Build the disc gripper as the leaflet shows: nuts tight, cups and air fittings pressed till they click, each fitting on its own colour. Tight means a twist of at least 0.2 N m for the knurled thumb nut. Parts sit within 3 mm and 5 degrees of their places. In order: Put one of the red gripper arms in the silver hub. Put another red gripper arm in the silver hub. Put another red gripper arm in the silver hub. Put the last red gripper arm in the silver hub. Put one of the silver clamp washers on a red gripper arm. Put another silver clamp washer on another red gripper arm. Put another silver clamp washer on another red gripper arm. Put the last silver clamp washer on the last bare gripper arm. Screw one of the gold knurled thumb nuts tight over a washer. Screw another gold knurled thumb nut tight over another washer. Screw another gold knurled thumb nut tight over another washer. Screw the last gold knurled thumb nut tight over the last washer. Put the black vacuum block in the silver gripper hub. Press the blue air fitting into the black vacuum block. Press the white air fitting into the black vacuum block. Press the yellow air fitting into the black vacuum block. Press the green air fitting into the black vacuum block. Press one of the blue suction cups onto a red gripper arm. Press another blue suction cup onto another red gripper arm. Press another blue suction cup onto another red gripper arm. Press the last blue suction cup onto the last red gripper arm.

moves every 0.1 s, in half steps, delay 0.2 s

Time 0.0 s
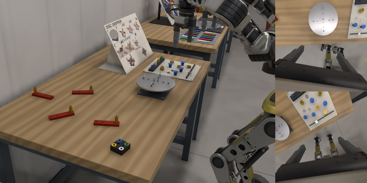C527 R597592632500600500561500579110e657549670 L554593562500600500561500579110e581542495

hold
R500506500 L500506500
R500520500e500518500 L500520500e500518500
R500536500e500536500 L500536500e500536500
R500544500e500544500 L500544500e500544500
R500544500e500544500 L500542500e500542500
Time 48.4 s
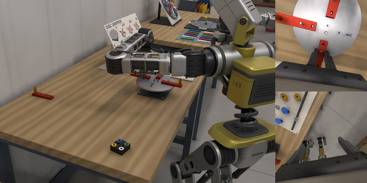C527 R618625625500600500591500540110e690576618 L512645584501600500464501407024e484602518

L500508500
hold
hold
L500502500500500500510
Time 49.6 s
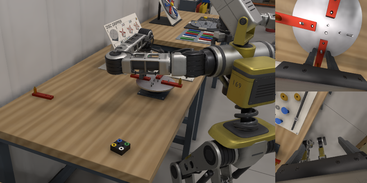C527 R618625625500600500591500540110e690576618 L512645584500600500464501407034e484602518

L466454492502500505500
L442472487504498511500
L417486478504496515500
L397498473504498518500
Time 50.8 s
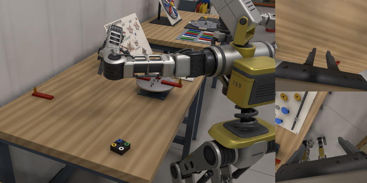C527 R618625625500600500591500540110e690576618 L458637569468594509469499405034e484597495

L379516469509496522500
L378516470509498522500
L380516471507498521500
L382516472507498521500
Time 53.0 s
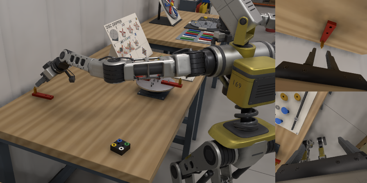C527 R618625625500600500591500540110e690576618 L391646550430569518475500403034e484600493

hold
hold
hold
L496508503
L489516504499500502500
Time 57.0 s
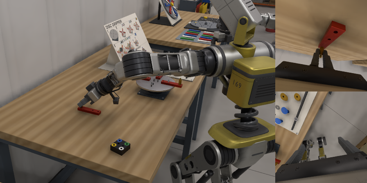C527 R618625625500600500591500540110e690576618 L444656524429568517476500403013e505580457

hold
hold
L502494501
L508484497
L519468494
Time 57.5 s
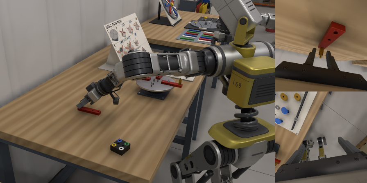C527 R618625625500600500591500540110e690576618 L444656524429568517476500403034e505580457

L531450491
L533448492
L526460493
L515476496
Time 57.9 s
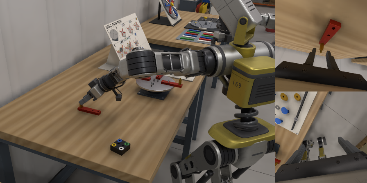C527 R618625625500600500591500540110e690576618 L448649523429568517476500403034e509576454

L505490498
hold
hold
L500500500
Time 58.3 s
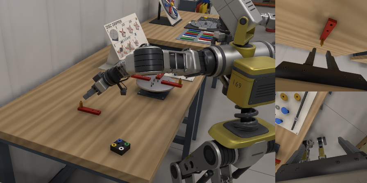C527 R618625625500600500591500540110e690576618 L451643522429568517476500403034e513573452

hold
L501494498499500493500
L503484499495500484500
L504472497491502473500
L506462496488504462500e504474511
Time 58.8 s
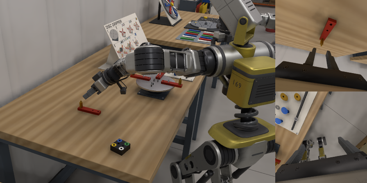C527 R618625625500600500591500540110e690576618 L451642521432571517476500403034e513572452

L509462500483512462500e496490509
L513474502474532467500
L509488500470550476500
L505500498469560487500
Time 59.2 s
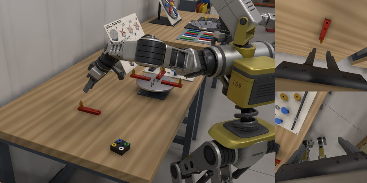C527 R618625625500600500591500540110e690576618 L453635521452587512469495405034e514567454

L504510497470564494500
L503512499472566497500
L504512500475568496500
L504512497475568496500
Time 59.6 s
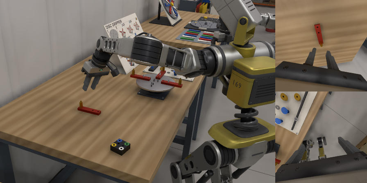C527 R618625625500600500591500540110e690576618 L454635521466593509430481431034e511567456

L504512497475568496500
L503512499478568496500
L503510499479568496503e489514504
L504512497479570496500
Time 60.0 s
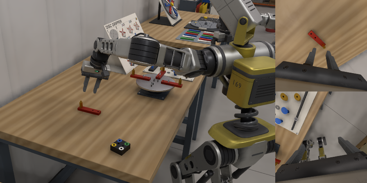C527 R618625625500600500591500540110e690576618 L455638520472596507406474478034e509568458

L503512499480570495500
L503512499481570493500
L503510499485570495500
L503510499486570493500
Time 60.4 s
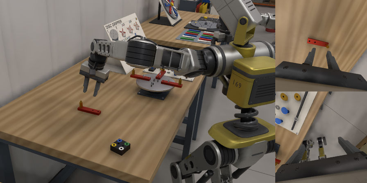C527 R618625625500600500591500540110e690576618 L456640520479598505408479532037e507570459

L504510497486570493500
L503512499487570494500
L503512499490570493500
L503510499490570493500e489520504
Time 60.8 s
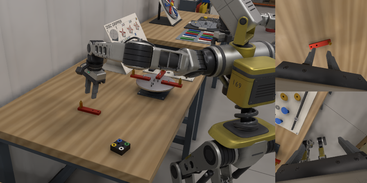C527 R618625625500600500591500540110e690576618 L456642520487599504436489576037e505572460

L504510497490572493500
L503510499493572492500
L503512499494568490500
L503512499496564491500
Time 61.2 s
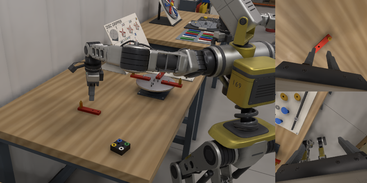C527 R618625625500600500591500540110e690576618 L457645520494600502483497599037e502575461

L504512497496554494500
L503514499499534497500
L500514500499516497500
L500508500
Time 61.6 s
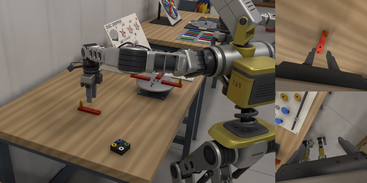C527 R618625625500600500591500540110e690576618 L458647519500600500526500596037e500577463

hold
hold
hold
hold
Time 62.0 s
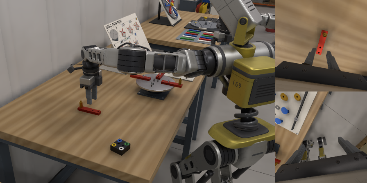C527 R618625625500600500591500540110e690576618 L458649519501600500530500595037e500578463

L496512498501502503500
L495526497501506503500
L497544496
L498554499500502500500
L500546500
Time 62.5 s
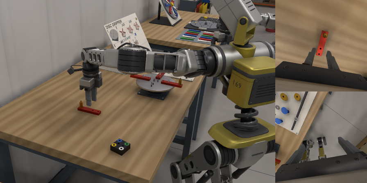C527 R618625625500600500591500540110e690576618 L457652519500600500532500595037e500578463

L500532500500502500493
L500516500
L500504500500500500470
hold
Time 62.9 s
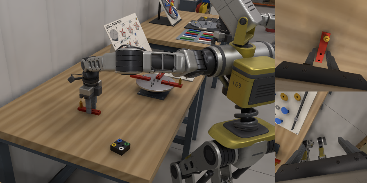C527 R618625625500600500591500540110e690576618 L457661519500600500533500594030e498580465

hold
hold
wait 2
R513500497 L500486500
R529500496 L501470503
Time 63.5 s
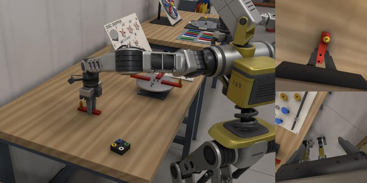C527 R618625625500600500591500540110e690576618 L457662519500600500533500594024e498580465

R555498494 L510452507
R577500489 L520442514
R589500487 L538448530
R586500489 L559462547e498508499
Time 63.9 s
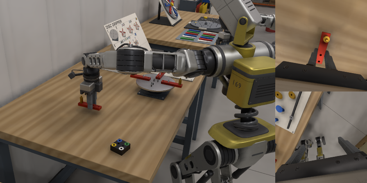C527 R626625624500600500591500540110e696578615 L458654520500600500533500594024e499578464

R564500492 L578472564
R538500495 L588474573
R517500497 L595476579
L597476580
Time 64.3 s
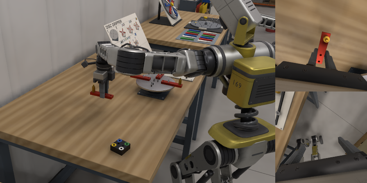C527 R642625621500600500591500540110e711583605 L472646531499600500533500594024e499579464

L596476577
L596474577
L597476580
L597478580
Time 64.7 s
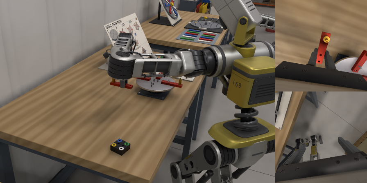C527 R644625621500600500591500541110e712584604 L493641548499600500533500594024e491587474

L597480580e479570644
L598480581e492532646
L598480581e504496643
L598482581e511468629
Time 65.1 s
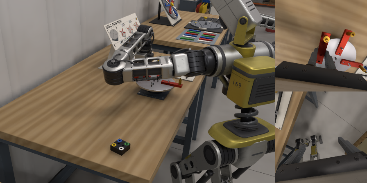C527 R643625621500600500591500540110e712584604 L514636566500600500533500594024e484604501

L599482579e522450621
L597482578e532436615
L597480578e545432606
L597480580e557438600
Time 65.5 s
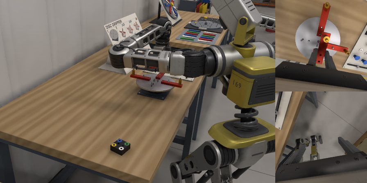C527 R643625621500600500591500540110e712584604 L535632583499600500533501594024e486599530

L598482581e571462600
L597482580e577474592
L588484571
L574486562501500498500
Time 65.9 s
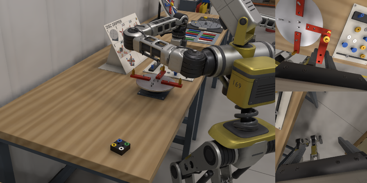C527 R643625621500600500591500540110e712584604 L556628600499600499533501594024e499587553

L554492545
L533496528
R500500500 L514496512
hold
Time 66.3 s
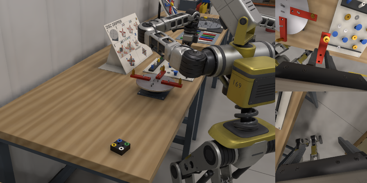C527 R644625621500600500591500540110e712584604 L570625612499600499533501594024e514583567

hold
L499500502
hold
L500500500
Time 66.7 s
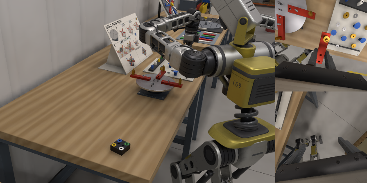C527 R644625621500600500591500540110e712584604 L571625612500600500533500594024e515583568

B500500506
B500500516
B500500528
B500500539
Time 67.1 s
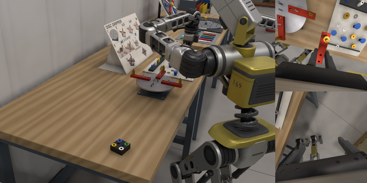C527 R642625622500600500591500542110e712584604 L570625612500600500532500595024e515583568

L498500499 B500500549
R497500501 B500500558
B500500565
B500500571
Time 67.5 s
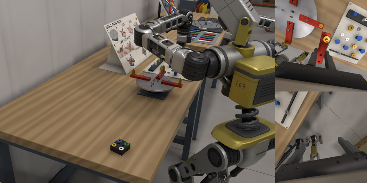C527 R629625625500600500585500553110e702584615 L558625606500600500520500598024e510583557

B500500575
B500500577
B500500578
B500500577
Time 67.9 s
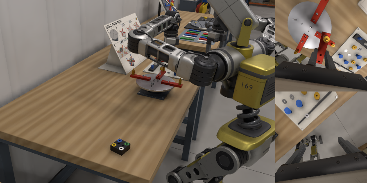C527 R606625626500600500572500570110e679584631 L541625592500600500498500600024e504583534

B500500574
B500500570
B500500564
B500500556
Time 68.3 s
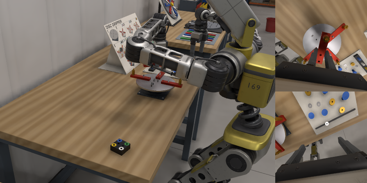C527 R581625621500600500554500584110e651584644 L526625573500600500475500597024e504583509

B500500546
B500500536
R502500501 B500500526
B500500515
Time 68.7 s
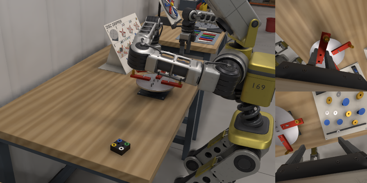C527 R566625615500600500540500592110e629584648 L518625559500600500460500592024e507583490

R502500501 L501498503
hold
hold
hold
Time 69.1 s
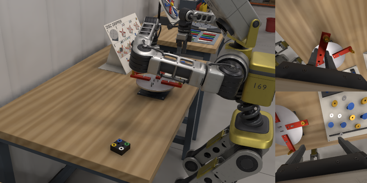C527 R562625613500600500536500593110e623584649 L517625555500600500457500590024e509583485

R496508507500502500493 L500488500
R490518520500506500472 L502478501500496500500
R484536537500512500500 L504478504500486500500e505474503
R474550552500516500470 L506486505500476500500e507468504
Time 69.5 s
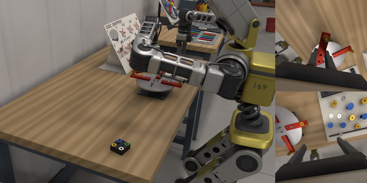C527 R562626614500600500537500593088e623584649 L517623555500600500457500590024e509583485

R466564568500520500500 L509508509500464500500e504482504
R462572575500524500481 L512530513500450500500
R468566569500522500500 L514546516500440500500
R475554555502516501497 L516552517500438500500
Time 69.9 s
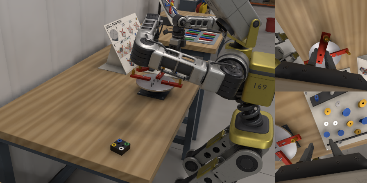C527 R555638626500600500549500587038e624588650 L519623557500600500438500578024e510578486

R484540532502510501500 L515554514500444500500
R492528516 L513550511500452500500
R496514504501502503500 L508540506502470501500
L503528504502488501500
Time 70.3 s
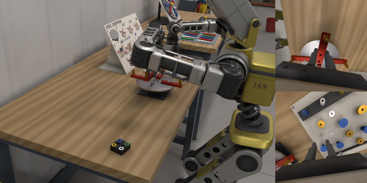C527 R551649636501600500558500581031e621590650 L522634560500600499411500545024e510582489

L500514500
L500504500
hold
hold
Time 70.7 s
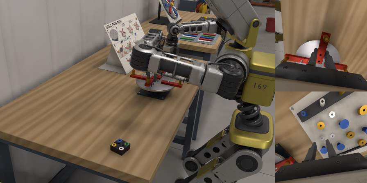C527 R550650637500600500559500581031e621591650 L522640561500600500407500536024e510585490

hold
L500502500498500499500
L499506497498498499500
L499508497
L499510497
L500510500
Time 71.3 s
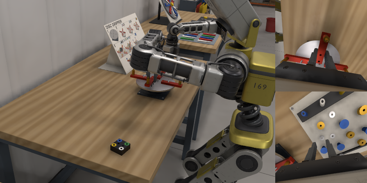C527 R550650637500600500559500581031e621591650 L522640561500600500407500536024e510585490

L500510500
L500510500
L500510500
L500510500
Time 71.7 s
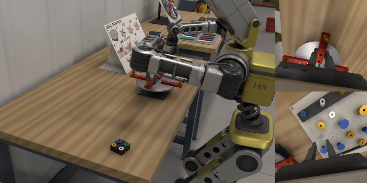C527 R550650637500600500559500581031e621591650 L522643561500600500406500535024e509586490

L500510500
L500510500
L500510500
L500510500
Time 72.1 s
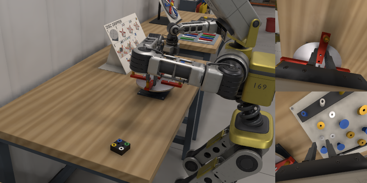C527 R550650637500600500559500581031e621591650 L522645561500600500406500535024e509587490

L500510500
L500506500
L500502500
hold
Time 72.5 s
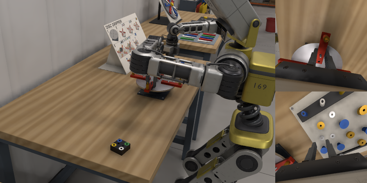C527 R550650637500600500559500581031e621591650 L522647561500600500406500535024e509589490

hold
R500508504 L500502500500500500510
R500520509499500497500 L500500500500500500509
R501534507 L500488500
R501544503 L500470500
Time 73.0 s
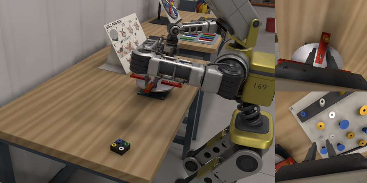C527 R550651637500600500559500581031e621591650 L522647561500600500406500535033e509589490

R500540500 L500448500
R500528500502500501495 L500436500
R500514500 L499444497
R500504500500500500471 L499464488
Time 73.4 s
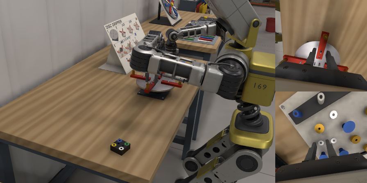C527 R550659638501600500559500581031e620593650 L522639561500600500406500535033e509586490

L498480468
L496488446
L492490418
L491490393
